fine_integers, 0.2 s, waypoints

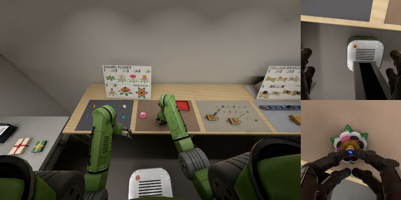R 454 -124 44, 0 0 -100, 35 -94 0, 9, tips 19 -13 146, 18 12 146, -18 9 144, -18 -8 144. L 343 182 104, 0 0 -100, 0 -100 0, 126, tips 18 74 147, 18 -74 147, -18 -74 147, -18 74 147. Base. Camera 107 -4 739, 63 -4 -78, -6 -100 0
45360,-12356,4401,30907,5544,18,886,1854,-1278,14619,1842,1208,14602,-1842,894,14411,-1842,-760,14441,34349,18188,10354,31407,7,-14,12610,1842,7401,14657,1842,-7409,14653,-1842,-7408,14653,-1842,7409,14653,0,0,0

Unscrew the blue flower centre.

45324,-12372,4217,30902,5543,-38,1775,1854,-1778,14619,1842,1808,14602,-1842,1394,14411,-1842,-1360,14441,34350,18186,10342,31407,7,-4,12610,1842,7401,14657,1842,-7409,14653,-1842,-7408,14653,-1842,7409,14653,1,-2,-1
